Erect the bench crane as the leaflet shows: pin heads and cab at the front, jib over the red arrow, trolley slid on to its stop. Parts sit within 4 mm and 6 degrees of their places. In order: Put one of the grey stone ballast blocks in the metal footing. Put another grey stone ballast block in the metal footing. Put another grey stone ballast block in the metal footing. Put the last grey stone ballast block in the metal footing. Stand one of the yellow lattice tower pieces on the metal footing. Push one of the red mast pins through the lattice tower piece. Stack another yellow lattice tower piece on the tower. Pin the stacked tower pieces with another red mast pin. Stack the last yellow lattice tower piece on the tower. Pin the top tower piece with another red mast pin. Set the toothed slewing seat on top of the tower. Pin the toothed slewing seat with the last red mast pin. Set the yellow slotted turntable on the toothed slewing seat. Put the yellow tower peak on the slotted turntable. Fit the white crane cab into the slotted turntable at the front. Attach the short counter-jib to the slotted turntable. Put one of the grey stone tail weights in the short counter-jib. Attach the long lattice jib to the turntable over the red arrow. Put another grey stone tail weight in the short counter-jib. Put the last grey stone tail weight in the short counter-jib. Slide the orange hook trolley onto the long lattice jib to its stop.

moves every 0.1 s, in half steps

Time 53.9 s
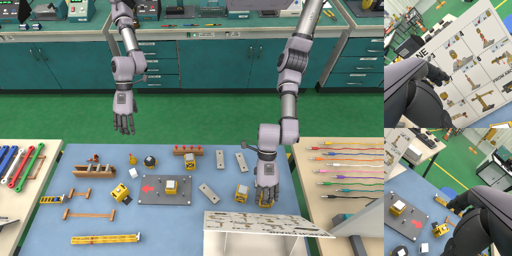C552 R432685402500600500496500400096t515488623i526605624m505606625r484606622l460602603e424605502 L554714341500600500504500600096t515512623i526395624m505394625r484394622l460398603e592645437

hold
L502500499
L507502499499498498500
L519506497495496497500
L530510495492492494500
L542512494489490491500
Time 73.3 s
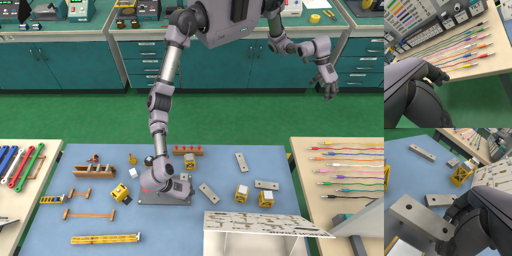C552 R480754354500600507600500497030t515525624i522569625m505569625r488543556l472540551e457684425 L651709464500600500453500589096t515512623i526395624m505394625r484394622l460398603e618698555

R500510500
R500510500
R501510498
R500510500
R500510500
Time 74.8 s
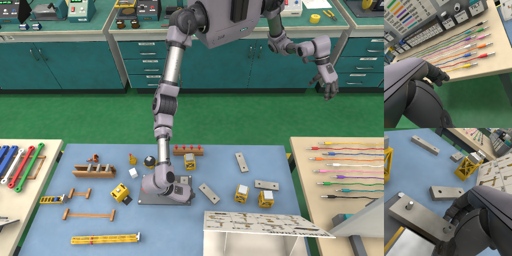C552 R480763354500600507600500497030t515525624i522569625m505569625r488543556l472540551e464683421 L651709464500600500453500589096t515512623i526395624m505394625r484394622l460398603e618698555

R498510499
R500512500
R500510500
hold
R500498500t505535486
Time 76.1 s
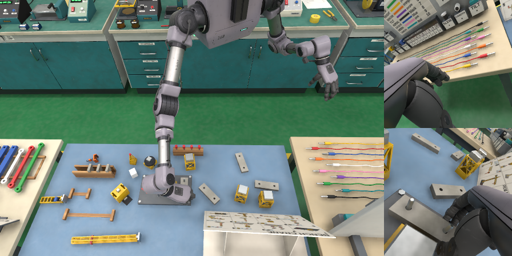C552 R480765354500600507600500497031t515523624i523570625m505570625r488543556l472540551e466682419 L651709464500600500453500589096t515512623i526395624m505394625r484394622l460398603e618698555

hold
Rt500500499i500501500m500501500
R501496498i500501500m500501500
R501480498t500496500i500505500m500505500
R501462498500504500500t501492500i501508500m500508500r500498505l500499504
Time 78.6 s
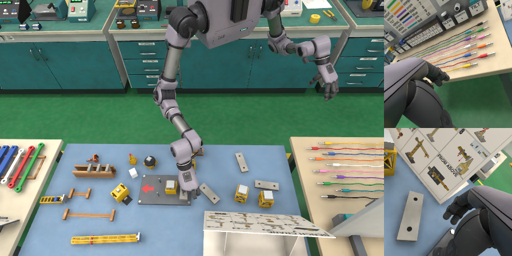C552 R492753359502600509525508404049t515515625i523579626m505579625r489540566l473538559e460701455 L651709464500600500453500589096t515512623i526395624m505394625r484394622l460398603e618698555

R512504511498540504500
R512502511498538504500
R510502510498538504500
R509502512498538504500
R509502512499538502500
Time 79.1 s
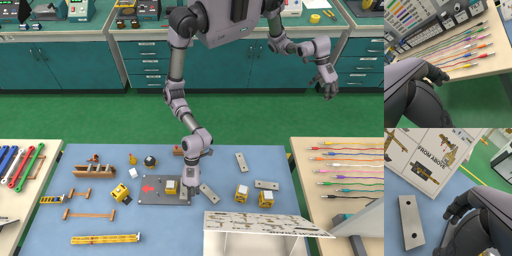C552 R495753362502600507490507401049t515515625i523579626m505579625r489540566l473538559e470705461 L651709464500600500453500589096t515512623i526395624m505394625r484394622l460398603e618699555

R511502513497538501500
R511504513496540503500
R511504513498540504500
R511502513498540504500
R510502510498538504500
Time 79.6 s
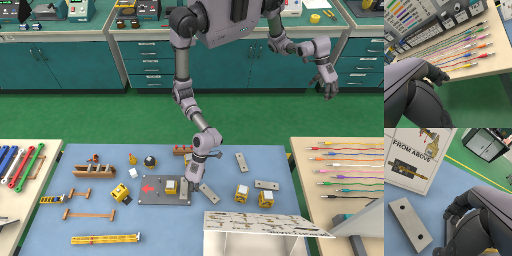C552 R498754365502600504456504410049t515515625i523579626m505579625r489540566l473538559e482707463 L651709464500600500453500589096t515512623i526395624m505394625r484394622l460398603e618699555

R509504512498538504500
R508504514498538504500
R508504511496536503500
R506504510496530503500
R505502507499522502500
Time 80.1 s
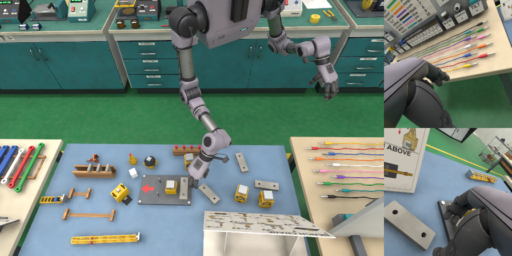C552 R500755368501600500430501429049t515515625i523579626m505579625r489540566l473538559e491707463 L651709464500600500453500589096t515512623i526395624m505394625r484394622l460398603e618699555

R502502505499516502500
hold
hold
R502500501
hold
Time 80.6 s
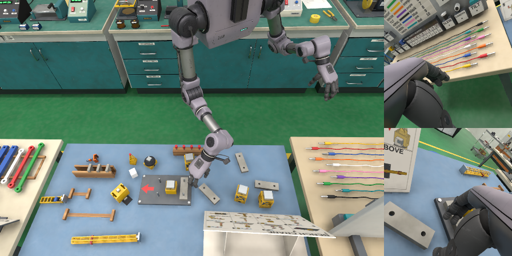C552 R500755368500600500425500434049t515515625i523579626m505579625r489540566l473538559e492707463 L651709464500600500453500589096t515512623i526395624m505394625r484394622l460398603e618698555

R501502498
R507516490
R514530483
R518540480
R516546484t500502500i500498500m500499500
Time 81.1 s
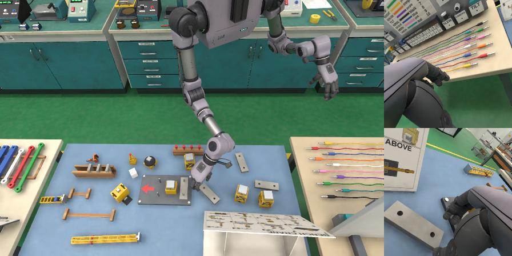C552 R502761365500600500425500434049t515515625i523579626m505579625r489540566l473538559e495706460 L651709464500600500453500589096t515512623i526395624m505394625r484394622l460398603e618698555

R509542491t500505500i499495500m500495500
R504536497t500508500i499491500m500492500
R500520500500500500500t500510500i499490500m500490500
Rt500506500i499494500m500495500
Rt500499500i500499500
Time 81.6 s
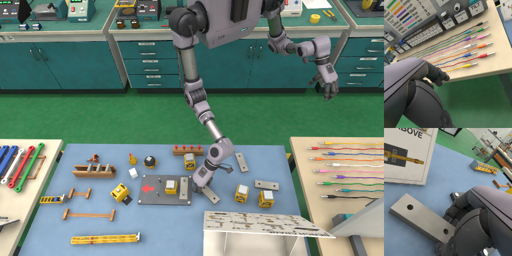C552 R504768364500600500425500434033t515522625i523570626m505570626r489540566l473538559e497706458 L651709464500600500453500589096t515512623i526395624m505394625r484394622l460398603e618698555

Rt501516496i499491498m500493498r500500499l500500499
Rt503532488i499483494m500486494r500500497l500500497
Rt505544481i498476492m500480491
Rt505542481i498477492m500480491r500500497l500500498
Rt506542481i498476492m500479491r500500497l500500498
Rl500500498
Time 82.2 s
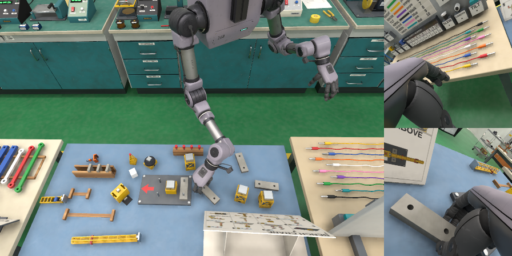C552 R504768364500600500425500434029t514525624i522569625m505569625r489540561l473538556e496706458 L651709464500600500453500589096t515512623i526395624m505394625r484394622l460398603e618698555

Rt506540482i498477492r500500497l500500498
R500496500t505535486i498480493m500483493l500501498
R498480499t505531488i498481494m500484494r500501497l500501498
R496460500500504500500t504529490i499483495m500486495l500501498
R481438501498512499500t504528491r500501498l500501498
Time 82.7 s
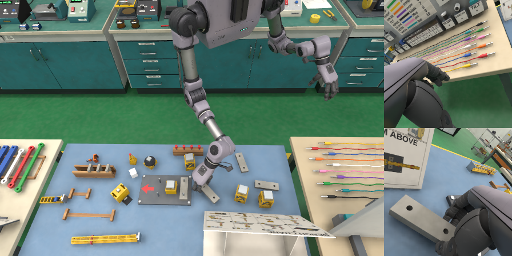C552 R503762365500600500424500436030t515524624i522569625m505569625r488541557l473539552e496706458 L651709464500600500453500589096t515512623i526395624m505394625r484394622l460398603e618698555

R461424504498520499500t503527492i499484496m500487496r500501498
R434424508498530499500r500501499l500501499
R414434512497536501500i499485496m500488496r500501499
R401444515496538500500t504528491
R397452517496540500500t504529490i499484495m500487495
